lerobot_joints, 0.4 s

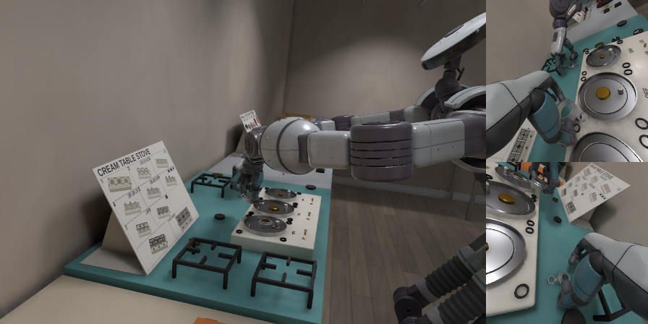R joints 98 43 -79 87 90 -51 -24, 813 -125 36, 0 2 -100, 49 87 1, 25, tips 24 26 133, 25 90 135, 9 54 93. L joints 115 54 -97 105 91 -43 -9, 725 150 98, 0 -1 -100, -53 85 -1, 30, tips 23 -23 137, 24 -92 137, 9 -56 78. Torso joints 421. Base. Camera 480 1356 532, 22 -95 -24, -97 -24 8
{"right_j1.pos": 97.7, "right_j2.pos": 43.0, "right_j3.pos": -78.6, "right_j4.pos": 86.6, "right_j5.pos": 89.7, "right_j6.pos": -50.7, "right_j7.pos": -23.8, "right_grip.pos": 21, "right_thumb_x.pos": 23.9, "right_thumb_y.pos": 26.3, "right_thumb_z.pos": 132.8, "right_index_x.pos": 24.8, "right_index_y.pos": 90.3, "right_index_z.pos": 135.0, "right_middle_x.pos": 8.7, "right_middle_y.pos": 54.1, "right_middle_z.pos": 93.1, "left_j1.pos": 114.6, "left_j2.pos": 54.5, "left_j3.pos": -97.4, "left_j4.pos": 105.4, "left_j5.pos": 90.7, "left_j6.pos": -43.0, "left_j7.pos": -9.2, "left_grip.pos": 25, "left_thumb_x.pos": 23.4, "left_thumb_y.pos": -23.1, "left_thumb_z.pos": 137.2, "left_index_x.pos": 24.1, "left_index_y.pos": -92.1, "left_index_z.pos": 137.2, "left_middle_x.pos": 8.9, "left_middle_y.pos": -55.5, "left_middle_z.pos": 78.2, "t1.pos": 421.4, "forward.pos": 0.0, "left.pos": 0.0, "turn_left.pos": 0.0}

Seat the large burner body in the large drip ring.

{"right_j1.pos": 97.4, "right_j2.pos": 43.0, "right_j3.pos": -79.0, "right_j4.pos": 85.8, "right_j5.pos": 90.1, "right_j6.pos": -50.0, "right_j7.pos": -24.9, "right_grip.pos": 22, "right_thumb_x.pos": 23.9, "right_thumb_y.pos": 25.7, "right_thumb_z.pos": 133.4, "right_index_x.pos": 24.3, "right_index_y.pos": 89.9, "right_index_z.pos": 135.4, "right_middle_x.pos": 8.8, "right_middle_y.pos": 54.3, "right_middle_z.pos": 92.9, "left_j1.pos": 114.3, "left_j2.pos": 54.0, "left_j3.pos": -98.6, "left_j4.pos": 116.1, "left_j5.pos": 71.4, "left_j6.pos": -43.7, "left_j7.pos": 17.9, "left_grip.pos": 13, "left_thumb_x.pos": 23.8, "left_thumb_y.pos": -32.0, "left_thumb_z.pos": 135.7, "left_index_x.pos": 25.0, "left_index_y.pos": -83.4, "left_index_z.pos": 134.7, "left_middle_x.pos": 8.9, "left_middle_y.pos": -55.5, "left_middle_z.pos": 78.1, "t1.pos": 423.6, "forward.pos": 0.0, "left.pos": 0.0, "turn_left.pos": 0.0}
